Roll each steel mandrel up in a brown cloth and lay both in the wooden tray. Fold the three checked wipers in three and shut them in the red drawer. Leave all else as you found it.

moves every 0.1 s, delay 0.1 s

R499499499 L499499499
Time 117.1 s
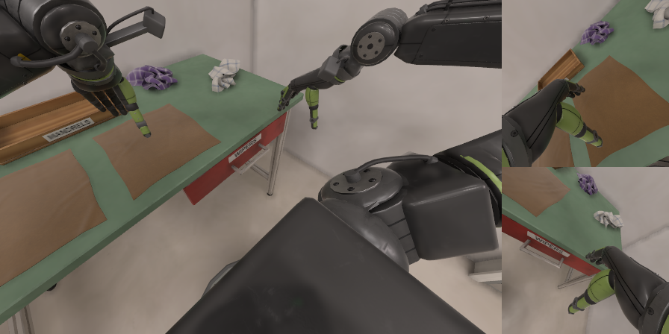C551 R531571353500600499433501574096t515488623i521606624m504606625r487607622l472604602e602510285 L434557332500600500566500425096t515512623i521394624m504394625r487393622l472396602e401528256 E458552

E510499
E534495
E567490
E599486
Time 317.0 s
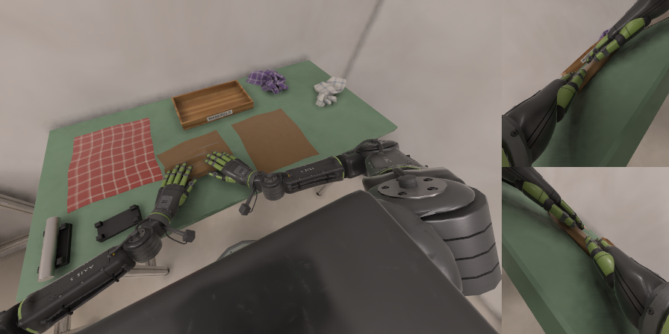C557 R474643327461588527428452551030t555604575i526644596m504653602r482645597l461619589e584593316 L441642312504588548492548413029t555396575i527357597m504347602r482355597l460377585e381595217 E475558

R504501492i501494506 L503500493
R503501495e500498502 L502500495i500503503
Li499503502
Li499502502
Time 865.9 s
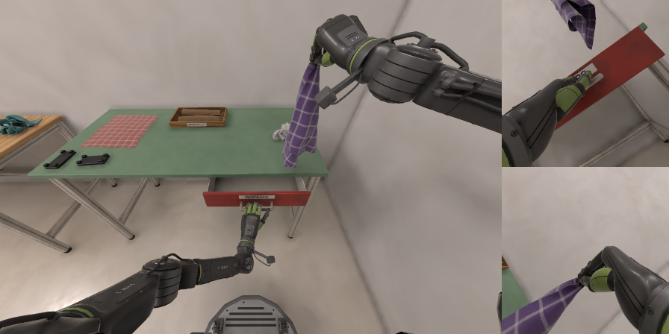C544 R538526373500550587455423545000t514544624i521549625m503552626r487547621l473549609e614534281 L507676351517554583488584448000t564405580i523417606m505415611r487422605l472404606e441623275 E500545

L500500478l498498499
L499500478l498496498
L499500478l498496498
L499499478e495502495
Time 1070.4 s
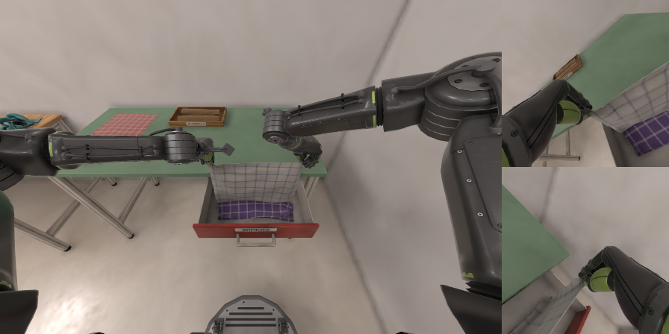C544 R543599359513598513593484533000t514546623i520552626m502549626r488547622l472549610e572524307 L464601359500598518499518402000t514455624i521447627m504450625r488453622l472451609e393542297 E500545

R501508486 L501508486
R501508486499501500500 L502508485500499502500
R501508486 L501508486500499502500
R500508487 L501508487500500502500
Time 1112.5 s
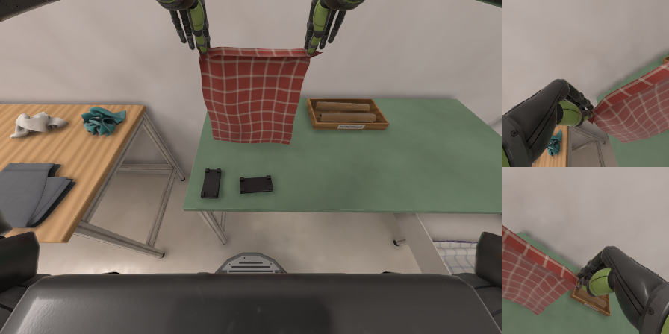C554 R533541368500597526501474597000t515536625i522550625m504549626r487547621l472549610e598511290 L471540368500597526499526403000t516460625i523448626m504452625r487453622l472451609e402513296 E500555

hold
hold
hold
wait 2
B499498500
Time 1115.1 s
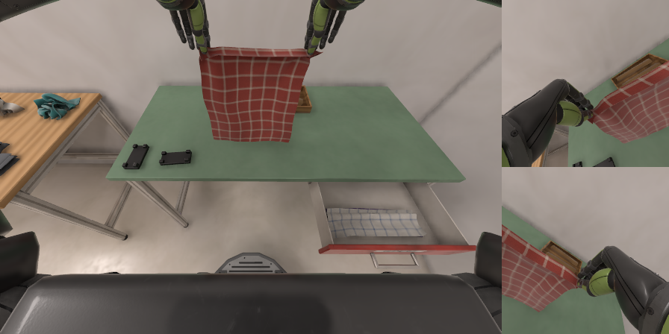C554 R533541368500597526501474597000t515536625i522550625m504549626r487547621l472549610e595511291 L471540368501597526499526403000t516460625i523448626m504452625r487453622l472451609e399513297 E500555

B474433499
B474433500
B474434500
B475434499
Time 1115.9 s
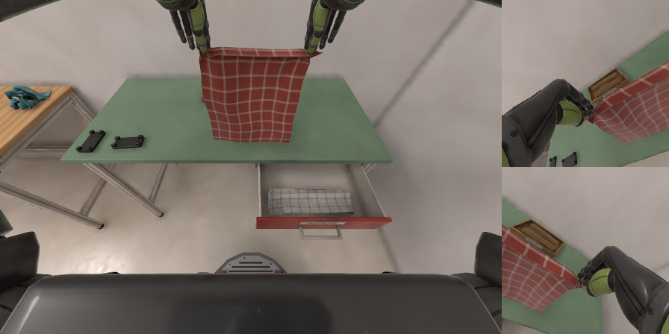C554 R533541368500597526501474597000t515536625i522550625m504549626r487547621l472549610e595511291 L471540368500597526499526403000t516460625i523448626m504452625r487453622l472451609e399513297 E500555

B478443499
B479445500
B480448500
B481451500
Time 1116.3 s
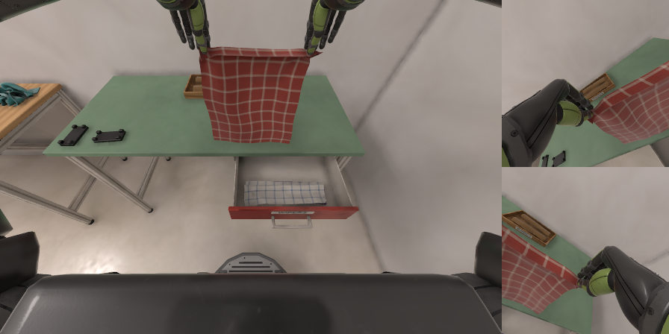C554 R533541368500597526501474597000t515536625i522550625m504549626r487547621l472549610e595511291 L471540368500597526499526403000t516460625i523448626m504452625r487453622l472451609e399513297 E500555

B482455499
B483458499
B485462500
B487466500
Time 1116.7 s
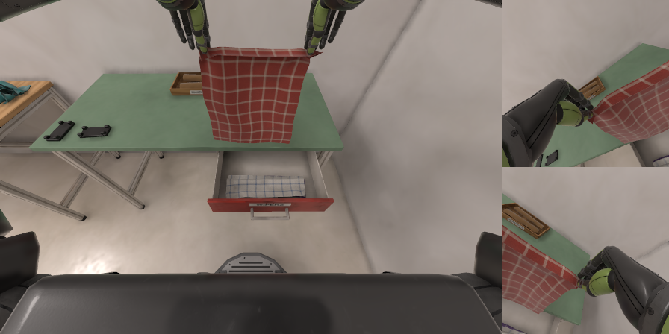C554 R533541368500597526501474597000t515536625i522550625m504549626r487547621l472549610e596511291 L471540368500597526499526403000t516460625i523448626m504452625r487453622l472451609e400513297 E500555

B489471500
B490475500
B492480500
B494484500
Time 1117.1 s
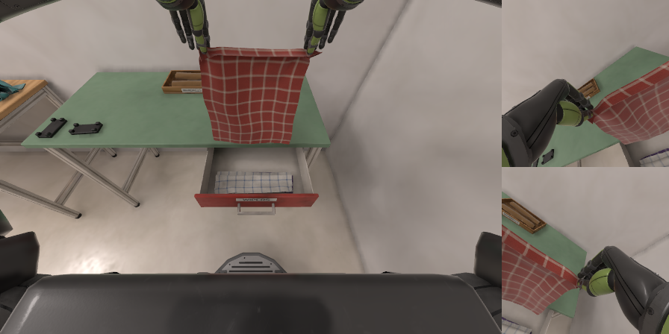C554 R533541368500597526501474597000t515536625i522550625m504549626r487547621l472549610e597511290 L471540368500597526499526403000t516460625i523448626m504452625r487453622l472451609e402513296 E500555

B496489500
B497494500
hold
hold
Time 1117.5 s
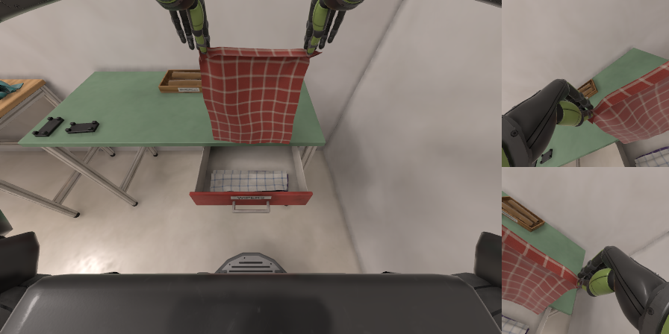C554 R533541368500597526501474597000t515536625i522550625m504549626r487547621l472549610e597511290 L471540368500597526499526403000t516460625i523448626m504452625r487453622l472451609e401513296 E500555

hold
hold
hold
hold
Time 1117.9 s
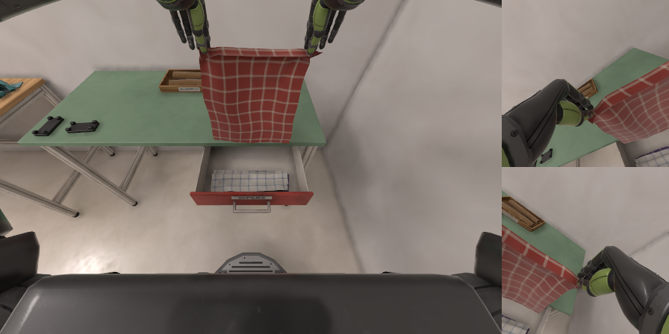C554 R533541368500597526501474597000t515536625i522550625m504549626r487547621l472549610e599511290 L471540368501597526500526403000t516460625i523448626m504452625r487453622l472451609e403513296 E500555

E500491
E500473
E500459
E500461
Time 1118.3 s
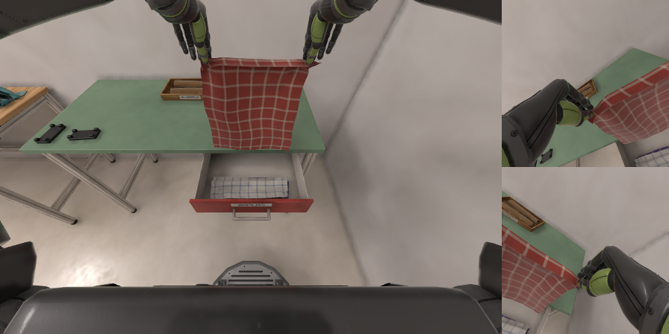C552 R534541367500597526501474597000t515536625i522550625m504549626r487547621l472549610e598512289 L471540368500597526499526403000t516460625i523448626m504452625r487453622l472451609e402514295 E500553

hold
hold
hold
hold
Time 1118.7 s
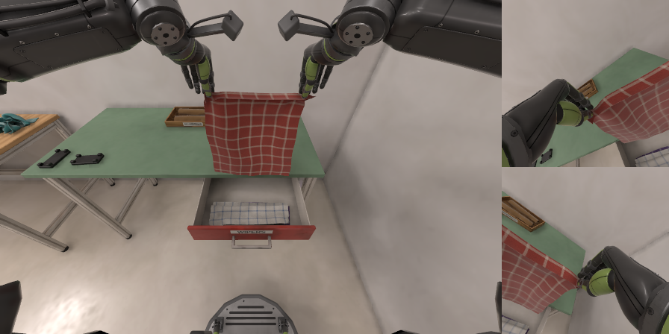C545 R534544365500597526501474597000t515536625i522550625m504549626r487547621l472549610e598514287 L471543366501597526499526403000t516460625i523448626m504452625r487453622l472451609e403516294 E500545

hold
hold
hold
hold
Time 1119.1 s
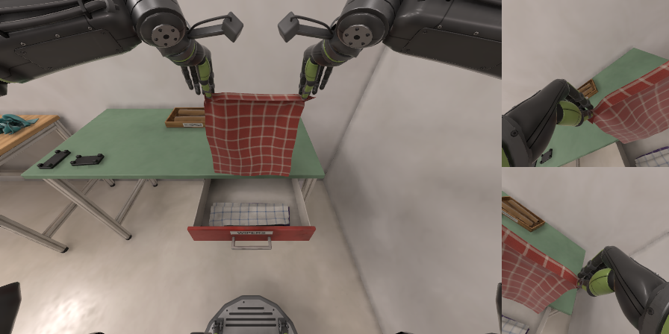C544 R534544365500597526501474597000t515536625i522550625m504549626r487547621l472549610e598514287 L471543366501597526499526403000t516460625i523448626m504452625r487453622l472451609e403516294 E500545

hold
R499507498 L499507498
R499515498 L499516498
R499521499499500500500 L499521499499500500500
R499523499 L499523499
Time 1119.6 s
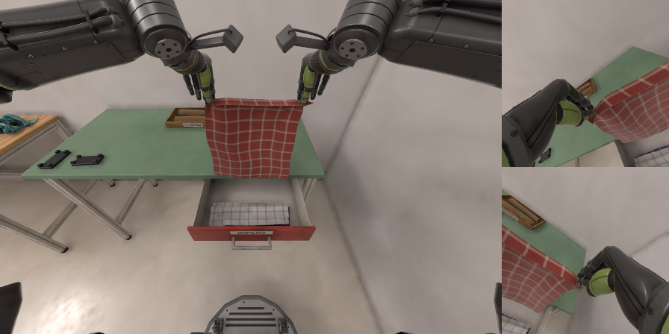C544 R534548365500597526501474597000t515536625i522550625m504549626r487547621l472549610e599516288 L471548366500597526499526403000t516460625i523448626m504452625r487453622l472451609e402518294 E500545

R499526498 L498526498
R499527498 L498528497
R498528498499500500500e500508505 L499528497499500500500e497509503
R498528498 L499528498
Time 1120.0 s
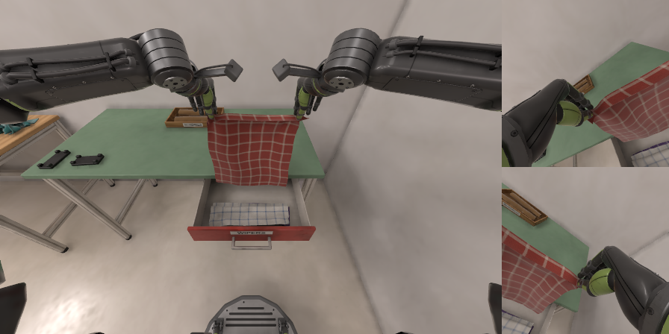C544 R533560365500597525501475597000t515536625i522550625m504549626r487547621l472549610e600520290 L471559365500597525499525403000t516460625i523448626m504452625r487453622l472451609e400523295 E500545

R499527498 L498528498
R499528498499500500500 L498528498499500500500
R499526498 L499526498
R499524498 L499524498
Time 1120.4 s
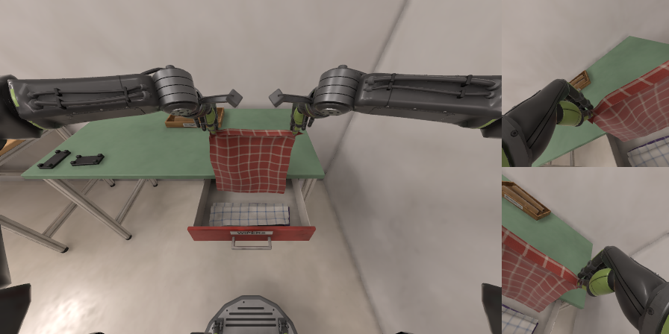C544 R532571365500597524501476597000t515536625i522550625m504549626r487547621l472549610e601525292 L470571365501597523499523403000t516460625i523448626m504452625r487453622l472451609e398528297 E500545

R499521498e498507504 L499521498e500508503
R499517498499500500500 L499518498499500501500
R499510498 L500509498
R500503499 L500502499500500500500
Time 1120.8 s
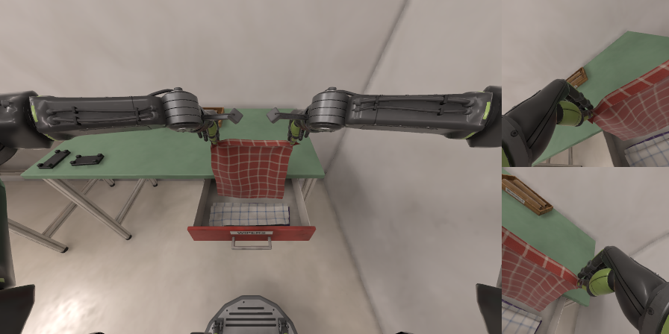C544 R532582364500597522501478597000t515536625i522550625m504549626r487547621l472549610e600528294 L470581365500598522499522402000t516460625i523448626m504452625r487453622l472451609e398531298 E500545

hold
hold
hold
hold
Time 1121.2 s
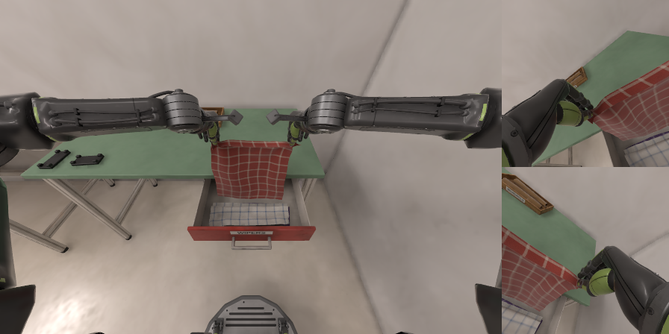C544 R532582364500597522501478597000t515536625i522550625m504549626r487547621l472549610e600529294 L470581365500597522499522403000t516460625i523448626m504452625r487453622l472451609e398532298 E500545

hold
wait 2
R500502496 L500502496
R500505493 L500506493
R500507492 L499508491
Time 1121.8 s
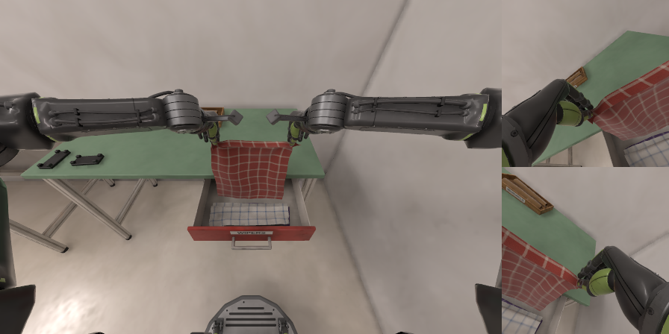C544 R532582364500597522501478597000t515536625i522550625m504549626r487547621l472549610e600529294 L470582364500597522499522403000t516460625i523448626m504452625r487453622l472451609e398532298 E500545

R500507491 L499507491
R500507489 L500506490
R501507488499500500500 L500506488499500500500
R501507487 L500506487
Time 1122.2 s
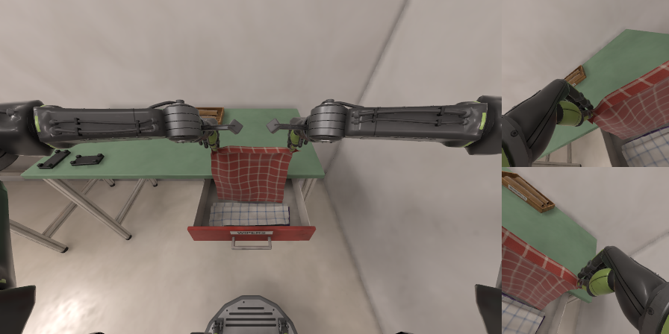C544 R532586360500597522501478597000t515536625i522550625m504549626r487547621l472549610e602530294 L470585361500597522499522403000t516460625i523448626m504452625r487453622l472451609e397534298 E500545

R500507487499500500500 L500506486499500500500
R500507486 L500507486
R500507485 L500508486
R500508485e502501499 L500508485e499500499
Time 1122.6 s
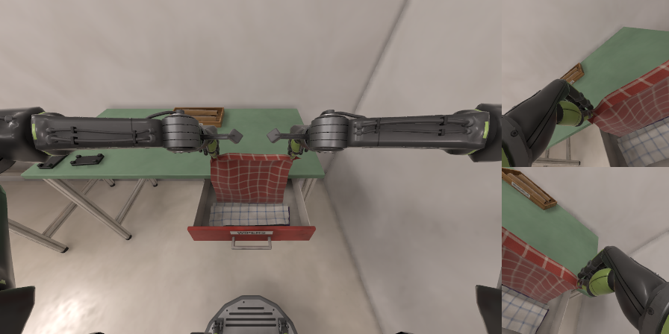C544 R532589355500598521501479598000t515536625i522550625m504549626r487547621l472549610e603532293 L470589355500598521499521402000t516460625i523448626m504452625r487453622l472451609e396535297 E500545

R500509485 L501508485
R500508485 L500508485
R500509485 L500509485
R500509486 L500509485
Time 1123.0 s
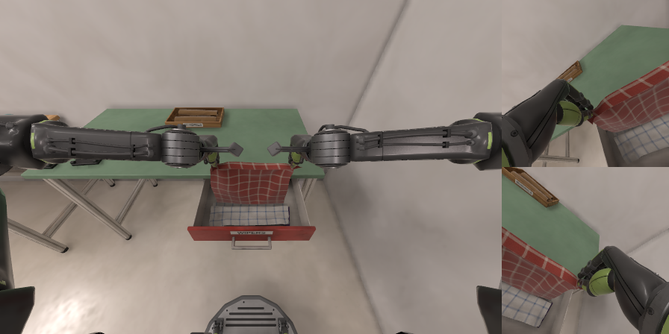C544 R532593349500598521501479598000t515536625i522550625m504549626r487547621l472549610e604533292 L470593349500598521499521402000t516460625i523448626m504452625r487453622l472451609e395536297 E500545

R500510486 L500510486
R501511486 L500510486
R500511487 L501510487
R500510487 L500511487
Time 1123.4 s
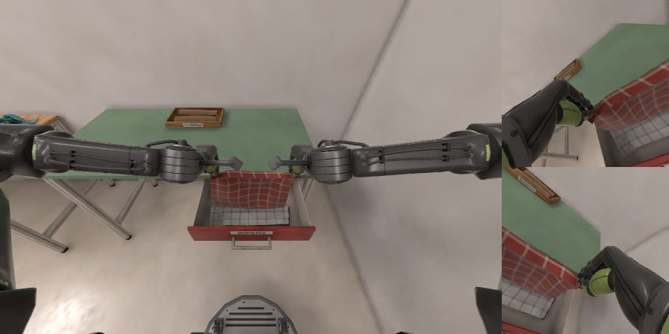C544 R532598343500598521501479598000t515536625i522550625m504549626r487547621l472549610e605536292 L470597344500598521499521402000t516460625i523448626m504452625r487453622l472451609e394539297 E500545

R500511487e498503502 L500511487
R500511488 L500511488
R500511489 L500511488
R500511489 L500511489e504504503
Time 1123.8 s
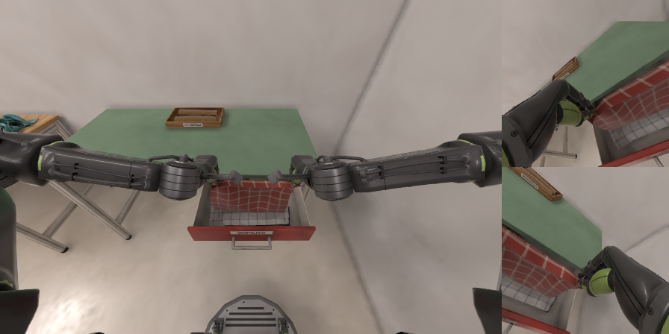C544 R532603338500598521501479598000t515536625i522550625m504549626r487547621l472549610e605538293 L470602339500598521499521402000t516460625i523448626m504452625r487453622l472451609e394542298 E500545

R500511489 L501511489
R500510490 L500510490
R500511491 L500510490
R500509491 L500509491
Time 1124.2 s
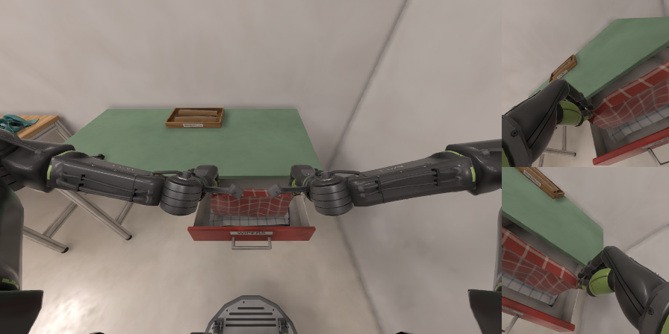C544 R532609334500598521501479598000t515536625i522550625m504549626r487547621l472549610e605542294 L470608334500598521499521402000t516460625i523448626m504452625r487453622l472451609e395545299 E500545

R500509492 L500509492
R500508493 L500509493
R500507494 L500508494
R500504496 L500504496
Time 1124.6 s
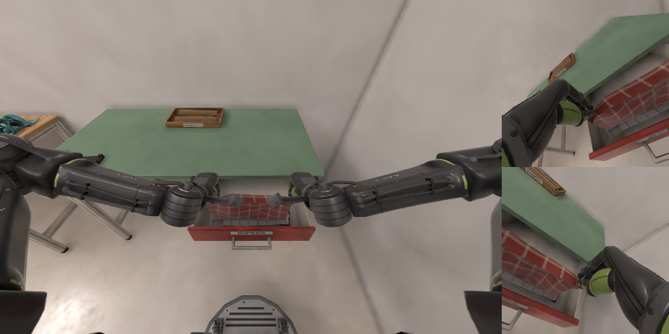C544 R532613331500598521501479598000t515536625i522550625m504549626r487547621l472549610e605545295 L470613331500598521499521402000t516460625i523448626m504452625r487453622l472451609e396548300 E500545

R500501498
hold
hold
hold
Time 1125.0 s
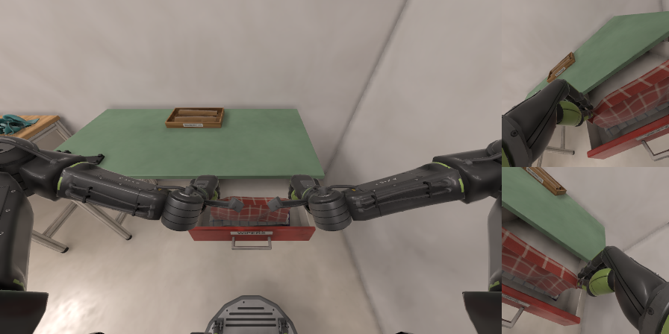C544 R532614330500598521501479598000t515536625i522550625m504549626r487547621l472549610e605546295 L470614330500598521499521402000t516460625i523448626m504452625r487453622l472451609e396549300 E500545

hold
hold
hold
hold
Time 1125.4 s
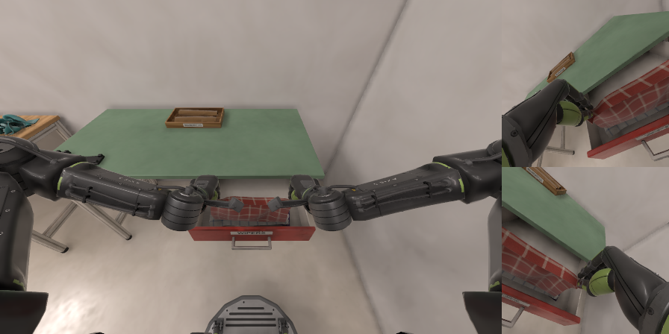C544 R532614330500598521501479598000t515536625i522550625m504549626r487547621l472549610e605546295 L470614330500598521499521402000t516460625i523448626m504452625r487453622l472451609e396549300 E500545

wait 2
R500502503501500499500 L500502503
R500505506 L499505506501500500500
R500507508501500500500 L499507508502500500500
R500507510502500500500 L499508510503500500500
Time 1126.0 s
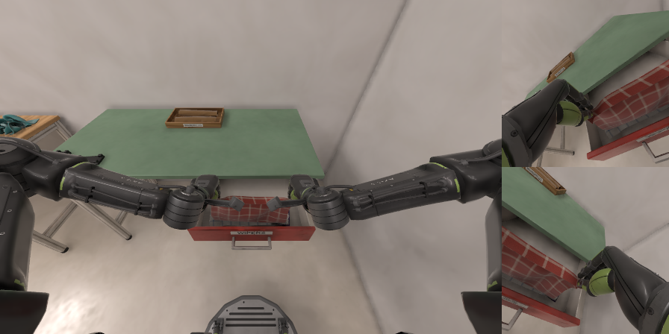C544 R532616332500598522501478598000t515536625i522550625m504549626r487547621l472549610e604547296 L470615332500598521499521402000t516460625i523448626m504452625r487453622l472451609e396550300 E500545

R500508511503500500500 L500508510e503503502
R500509511503500500500e496504504 L500509511502500500500e504502502
R500509511502500500500 L499509512503500500500
R499508512503500500500 L499509512503500500500
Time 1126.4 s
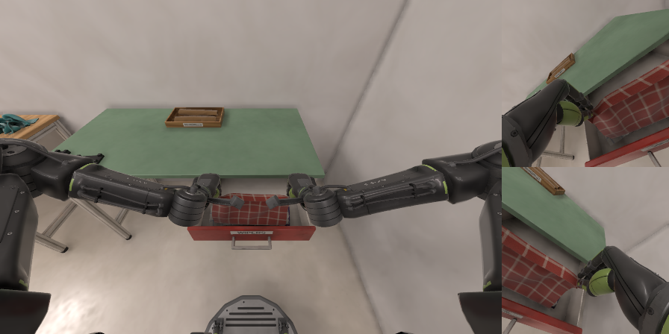C544 R532619336500597525501475597000t515536625i522550625m504549626r487547621l472549610e603549297 L470618337500597524499524403000t516460625i523448626m504452625r487453622l472451609e397551301 E500545

R500511513503500500500 L499510512503500500500
R500511513503500500500 L499510513503500500500
R500510513503500500500 L499511513503500500500
R500510513503500500500 L499511514503500500500
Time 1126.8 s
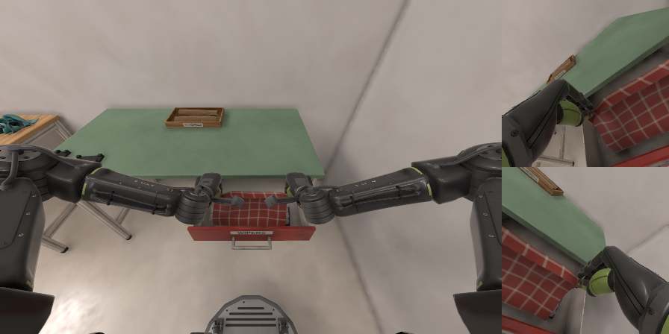C544 R532624343500596528501472596000t515536625i522550625m504549626r487547621l472549610e601552298 L470623343500596528499528404000t516460625i523448626m504452625r487453622l472451609e398555302 E500545

R500511514503500500500 L500512514503500500500
R500512514503500500500e494506505 L499511514503500500500e506507503
R500511514503500500500 L499511513503500500500e506507503
R500510514503500500500 L499511514503500500500e506507503
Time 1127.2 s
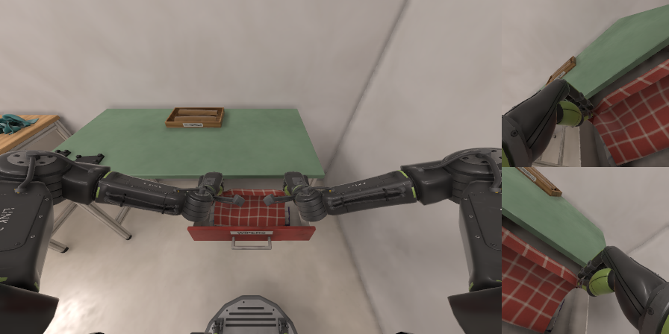C544 R532629349500595532501468595000t515536625i522550625m504549626r487547621l472549610e599556300 L470629350500595532499532405000t516460625i523448626m504452625r487453622l472451609e399558303 E500545

R500511514503500500500 L499511514503500500500
R500511514503500500500 L499511514503500500500
R500511514503500500500 L499511513503500500500
R500510514503500500500 L500510513503500500500
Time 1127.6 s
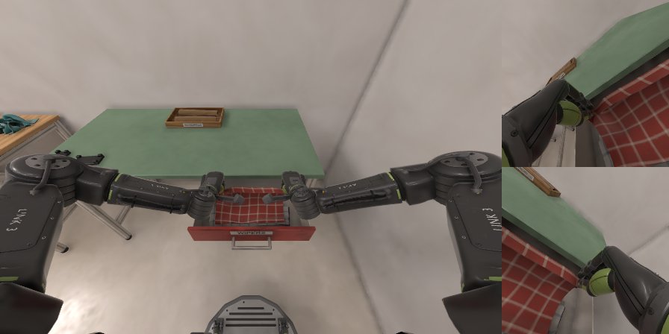C544 R532635356500593536501464593000t515536625i522550625m504549626r487547621l472549610e597559301 L470634357500593536499536407000t516460625i523448626m504452625r487453622l472451609e402562304 E500545

R500510512503500500500 L500510513503500500500
R501509512503500500500 L499510512
R501509512502500500500 L499509511502500500500e507506503
R500508511502500500500 L500508511503500500500e507506503
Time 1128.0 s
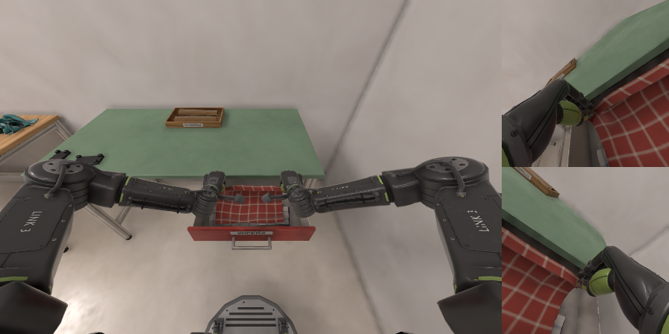C544 R532639361500592539501461592000t515536625i522550625m504549626r487547621l472549610e594564302 L470639362500592539499539408000t516459625i523448626m504452625r487453622l472451609e404566304 E500545

R500508510502500500500 L500508510503500500500e506507502
R500507510503500500500 L499507509e506506502
R500507509 L499507508502500500500
R500506507502500500500e493504503 L499506507502500500500
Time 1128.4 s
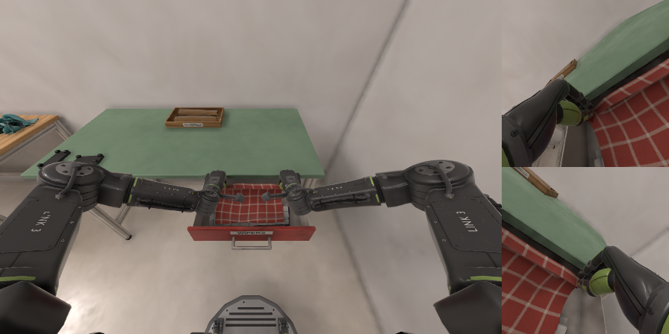C544 R532643367500590543501457590000t515536625i522550625m504549626r487547621l472549610e592567303 L469643368500591542499542409000t516459625i523447626m504452625r487453622l472451609e407568305 E500545

R500502504 L499503504
hold
hold
hold
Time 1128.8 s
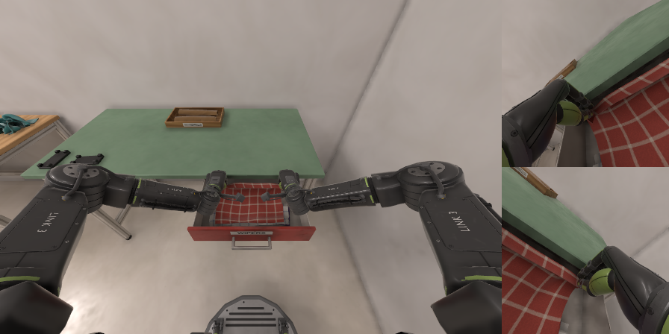C544 R532646370500590544501456590000t515536625i522550625m504549626r487547621l472549610e590568304 L469645370500590544499544410000t516459625i523447626m504452625r487453622l472451609e408570305 E500545

hold
R500501496498500500500 L500501496499500500500
R500503492496500500500 L500503493497500500500
R500503490495500500500 L500504490495500500500
R500504490495500500500 L500503489494500500500
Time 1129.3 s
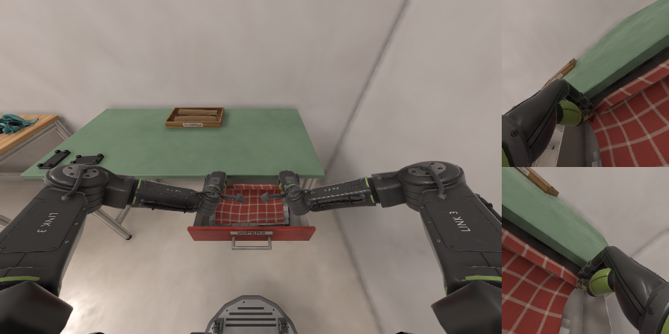C544 R532646368500591541501459591000t515536625i522550625m504549626r487547621l472549610e590568304 L469646369500591542499542409000t516459625i523447626m504452625r487453622l472451609e407570305 E500545

R500505489495500500500 L500504489494500500500
R501506488494500500500 L500505489494500500500
R501506488493500500500 L501506487494500500500
R500506487493500500500 L501506487493500500500e502496502
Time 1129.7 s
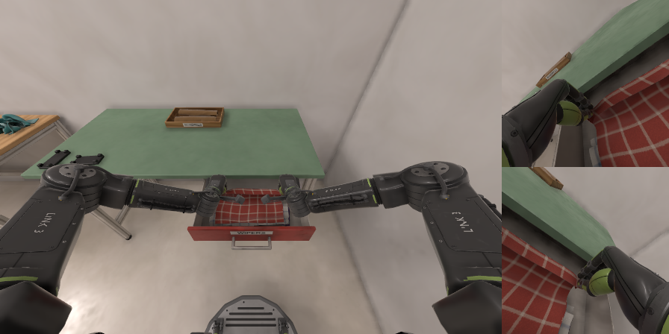C544 R532649363500594534501466594000t515536625i522550625m504549626r487547621l472549610e591568303 L469648364500594533499533406000t516459625i523447626m504452625r487453622l472451609e407570305 E500545

R500506486493500500500 L500507487493500500500
R500506487493500500500e498496502 L500506487493500500500
R500507487493500500500 L500507486492500500500
R500507486492500500500 L500507486492500500500t502469485
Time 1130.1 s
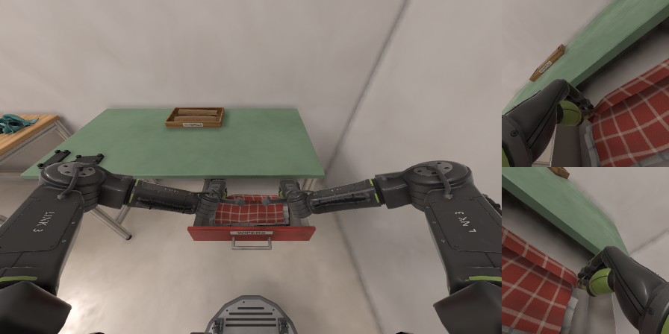C544 R532652358500597524501476597000t515536625i522550625m504549626r487547621l472549610e592566303 L469652358500597523499523403000t517459625i523447627m504452625r487453622l472451609e406568305 E500545

R500507486492500500500 L500507486493500500500
R500507487492500500500 L500507486492500500500
R500507487492500500500 L500507487492500500500
R500506488492500500500e503506497 L500506488492500501500
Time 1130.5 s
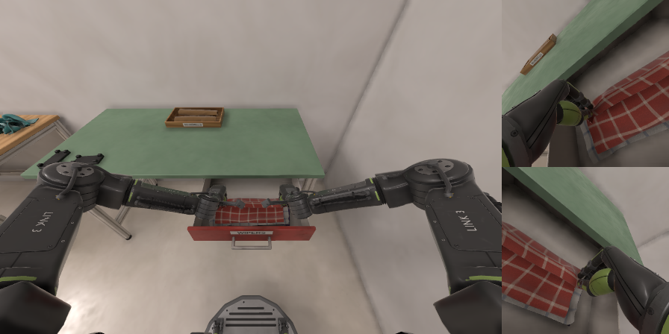C544 R532655352500599514501486599000t515536625i522549625m504549626r487547621l472549610e592566303 L470655353500599514499514401000t517458625i523447627m504452625r487453622l472451609e406568305 E500545

R500506488493500500500 L500507488493500500500
R501507488493500500500 L501506488493500500500
R500506489493500500500 L500506489493500500500e505497503
R500505490494500500500 L500505490494500500500
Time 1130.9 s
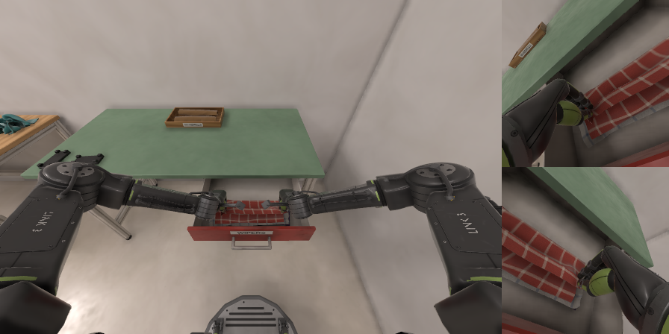C544 R532659347500600502501498600000t515536625i522549625m504549626r487547621l472549610e593567302 L469659347500600502499502400000t517458625i523446627m504452625r487453622l472451609e406568305 E500545

R500505491495500500500 L500505491495500500500
R500505492495500500500 L500504492495500500500
R500502495 L500502495
hold
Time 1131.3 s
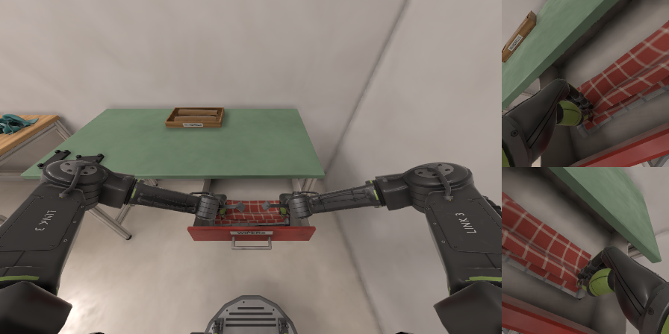C544 R532662342499600492501508600000t515536625i522549625m504549626r487547621l472549610e592568303 L470662343500600492499492400000t517458625i523446627m504452625r487453622l472451609e407568306 E500545

hold
hold
Rt503531487i498484493m501491495r500501501 Lt502471486i496519492m500506496r500499500l500499500
R500499499t502518493i499497498m500500497r499508501l498507501 Lt500486493i497508496m500497499r500493500l499493501
Rt500498498i500510500m500514500r500513501l498515501 Lt499506499i499493500m500486501r499485501l499486501
